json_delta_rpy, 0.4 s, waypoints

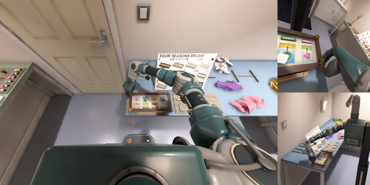R 467 61 835, 1 1 -100, -82 57 0, 16, tips 15 32 123, 23 62 125, 6 64 124, -10 43 56, -22 41 51. Base. Head 0 62. Camera 118 -2 1494, 47 0 -88, 0 -100 0

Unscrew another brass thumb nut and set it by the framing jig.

{"arm": {"position": {"x": 1.2, "y": 1.0, "z": -1.7}, "rotation": {"roll": -0.9, "pitch": 0.6, "yaw": 49.2}, "grip": 0.01, "thumb": {"thumb_x": 2.0, "thumb_y": 17.0, "thumb_z": -6.0}, "index": {"index_x": -1.0, "index_y": -10.2, "index_z": -3.1}, "middle": {"middle_x": 0.0, "middle_y": -10.0, "middle_z": -4.0}, "ring": {"ring_x": -0.1, "ring_y": 0.3, "ring_z": -0.2}, "little": {"little_x": 0.5, "little_y": -0.1, "little_z": 0.4}}, "base": {"forward": 0.1, "left": 0.0, "turn_left": 0.0}}
